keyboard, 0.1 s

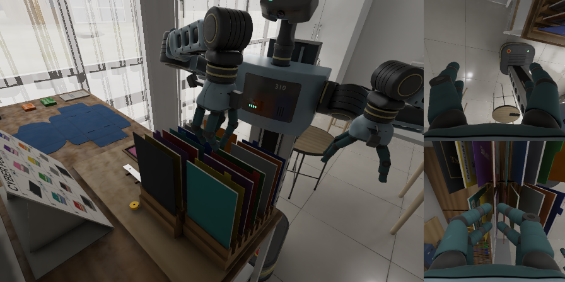R 16 265 412, -6 100 -6, 68 9 73, 8, tips 19 -12 131, 19 12 131, -19 12 131, -19 -12 131. L 385 343 445, 0 100 0, -85 0 53, 112, tips 19 66 131, 19 -66 131, -19 -66 131, -19 66 131. Base. Camera 576, 3 55 84, 100 -5 0

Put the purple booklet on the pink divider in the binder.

R> d3 f10 s4
